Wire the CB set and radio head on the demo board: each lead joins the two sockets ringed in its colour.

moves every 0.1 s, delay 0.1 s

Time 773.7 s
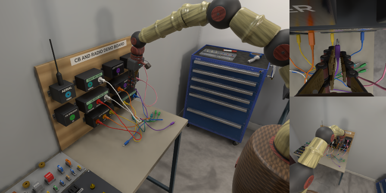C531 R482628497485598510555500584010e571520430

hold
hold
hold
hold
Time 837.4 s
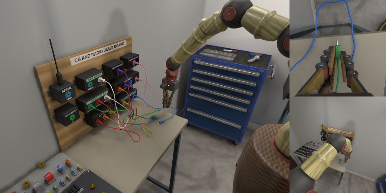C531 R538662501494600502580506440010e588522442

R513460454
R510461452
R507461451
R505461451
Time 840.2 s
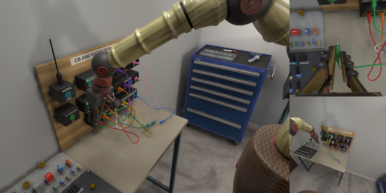C531 R446623407473595518555499584010e560512384

R461514524
R468507522
R476500517
R484499513
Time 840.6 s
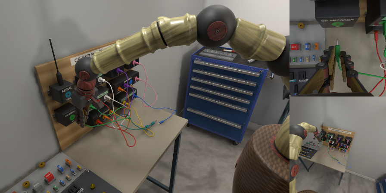C531 R431628415473595518555500584010e549526388

R492498507
R498499503
hold
hold
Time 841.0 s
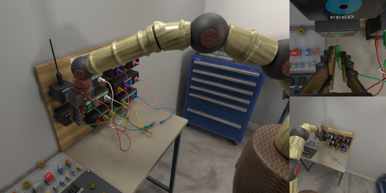C531 R428628417472594518555500584010e548528389

hold
R502498500
hold
R503497501
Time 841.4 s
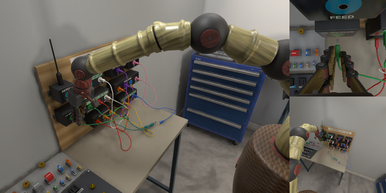C531 R428628417472594518555500584010e548528389

hold
hold
R502498500
hold
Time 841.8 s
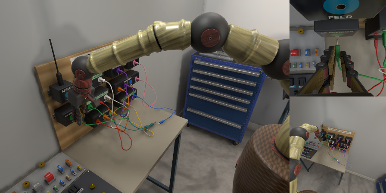C531 R429627417472594518555500584010e548528389

hold
hold
R501497501498500498500
R500497501497500495500
R499497502496500493500
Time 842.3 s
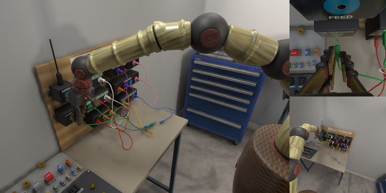C531 R429627417474595517555500584010e546531390

R499498502496499494500
R500497501497499496500
hold
R503496500
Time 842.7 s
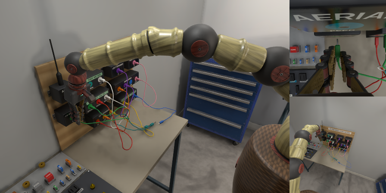C531 R427627418482598512554500584010e543537392

hold
hold
hold
hold
